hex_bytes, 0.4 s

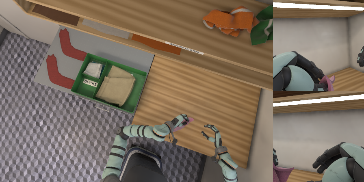R 399 957 -30, -63 58 52, 39 -34 86, 26, tips 12 20 104, 18 59 105, 3 58 105. L 297 962 17, 74 66 -8, -39 34 -85, 3, tips 12 -31 105, 18 -48 105, 3 -46 105. Base. Camera 2073, 0 98 21, 100 0 0

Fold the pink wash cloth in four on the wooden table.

8047FC7FD800800800AE68008008008008008008008008008038047FC800800800FD3800800800800800800800800800800800800
